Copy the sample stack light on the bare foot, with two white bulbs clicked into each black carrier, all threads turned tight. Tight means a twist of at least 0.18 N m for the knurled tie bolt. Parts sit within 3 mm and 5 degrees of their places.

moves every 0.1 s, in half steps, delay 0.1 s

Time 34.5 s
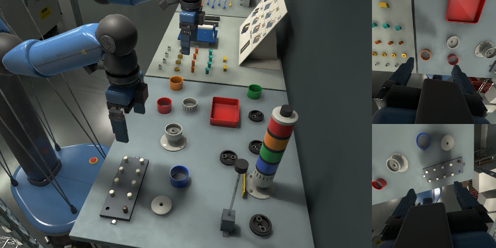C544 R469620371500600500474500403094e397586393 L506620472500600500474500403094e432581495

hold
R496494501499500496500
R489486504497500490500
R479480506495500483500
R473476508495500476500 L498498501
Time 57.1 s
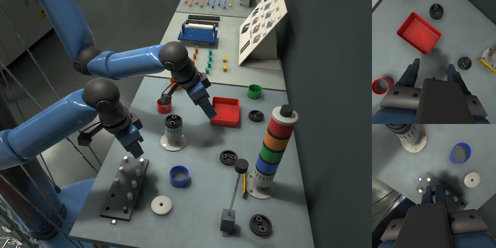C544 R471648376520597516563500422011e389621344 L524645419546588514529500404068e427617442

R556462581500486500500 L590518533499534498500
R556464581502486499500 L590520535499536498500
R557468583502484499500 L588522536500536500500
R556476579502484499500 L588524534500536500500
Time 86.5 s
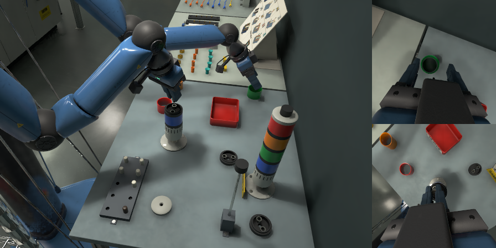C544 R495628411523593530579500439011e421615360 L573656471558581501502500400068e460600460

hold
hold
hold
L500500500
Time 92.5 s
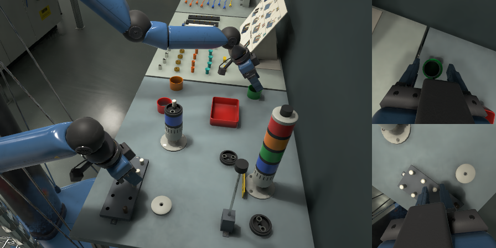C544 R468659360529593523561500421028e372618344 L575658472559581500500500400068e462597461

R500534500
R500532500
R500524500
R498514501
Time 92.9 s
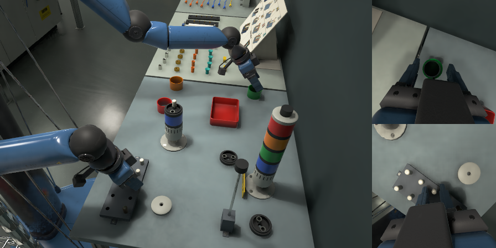C544 R469666360529593523561500421028e372618344 L575658472559581500500500400068e462597461

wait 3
R500500500500500500472
hold
hold
R500498500
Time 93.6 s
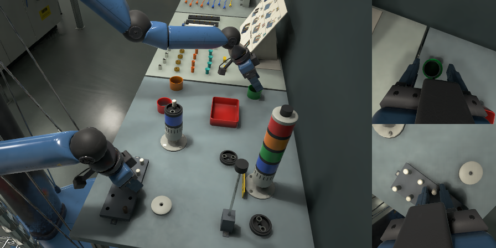C544 R468667361529593523561500421028e371618344 L575658472559581500500500400068e462597461

hold
hold
hold
hold
R500492500
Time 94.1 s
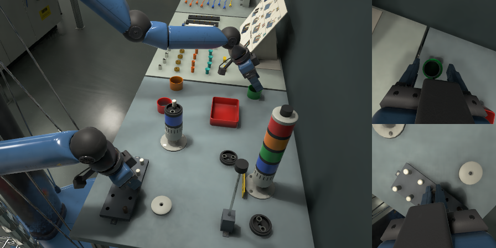C544 R468667361529593523561500421011e371618344 L575658472559581500500500400068e462597461

R500480500
R505466509
R514452525500496500500
R525440540500490500500
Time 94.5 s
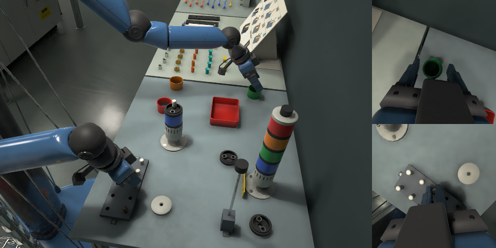C544 R469663361529593523561500421011e372618344 L575658472559581500500500400068e462597461

R534432555500488500500
R538430564500488500500
R539432565501488502500
R540432567502488501500
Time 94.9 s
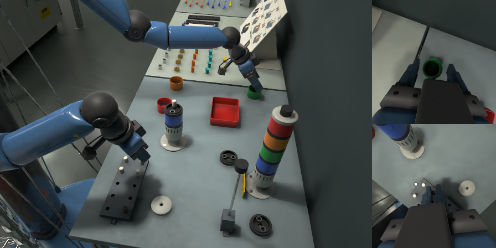C544 R476648373528593524567499426011e385620344 L575658472559581500500500400068e462597461

R540434569502488499500
R541436571500488500500
R543438572500488500500
R543448571500488500500
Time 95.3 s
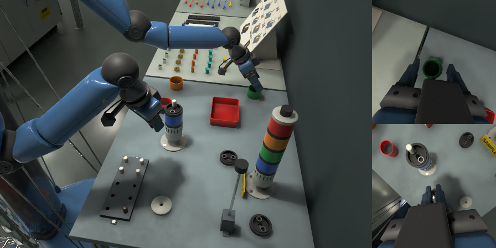C544 R485633388525593527573500432011e405620349 L575658472559581500500500400068e462597461

R539460565500490500500
R530482551502492499500
R517512528502494499500
R505522511
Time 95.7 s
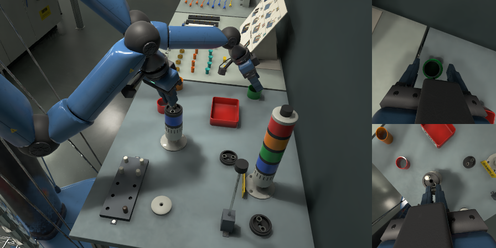C544 R493625402523593529579500438011e420616358 L575659472559581500500500400068e462597461

hold
hold
R500500500
hold
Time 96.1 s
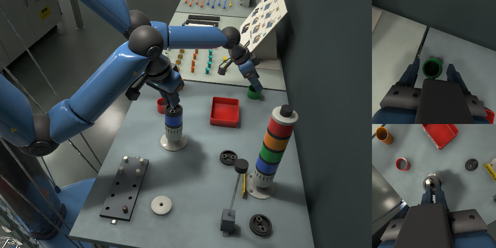C544 R494628404523593530579500439011e419616358 L575658472559581500500500400068e462597461

R500506500 L500514500
R500514500 L500538500
R498520501 L499548498
R498520501 L499538498
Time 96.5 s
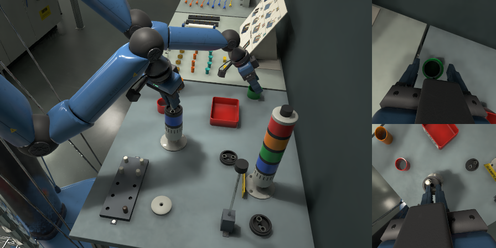C544 R494630404523593530579500439011e419616357 L575663472559581500500500400068e463596461

R500518500 L500524500
R500516500
R501516502
R501516502
